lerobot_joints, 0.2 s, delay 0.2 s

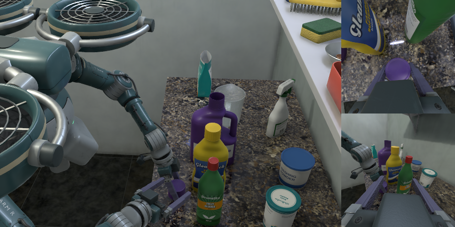R joints 59 25 -106 86 -100 -14 163, 377 96 235, 37 89 -26, 92 -39 0, 80. L joints 32 47 -71 84 37 -50 55, 352 258 51, 31 3 -95, 9 -100 0, 60. Torso joints 879. Camera 538 -599 1007, -19 79 -58, 97 24 0
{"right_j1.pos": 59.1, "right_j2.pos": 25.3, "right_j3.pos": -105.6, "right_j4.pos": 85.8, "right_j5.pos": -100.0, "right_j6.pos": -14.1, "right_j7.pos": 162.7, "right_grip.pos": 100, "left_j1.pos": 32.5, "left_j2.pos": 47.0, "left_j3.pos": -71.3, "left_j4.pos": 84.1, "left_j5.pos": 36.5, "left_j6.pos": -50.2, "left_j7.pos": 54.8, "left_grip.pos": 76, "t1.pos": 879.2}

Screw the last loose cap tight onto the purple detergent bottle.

{"right_j1.pos": 59.2, "right_j2.pos": 25.2, "right_j3.pos": -105.9, "right_j4.pos": 85.5, "right_j5.pos": -100.2, "right_j6.pos": -14.4, "right_j7.pos": 163.0, "right_grip.pos": 100, "left_j1.pos": 37.6, "left_j2.pos": 55.4, "left_j3.pos": -66.6, "left_j4.pos": 103.7, "left_j5.pos": 40.1, "left_j6.pos": -69.3, "left_j7.pos": 70.1, "left_grip.pos": 66, "t1.pos": 880.1}
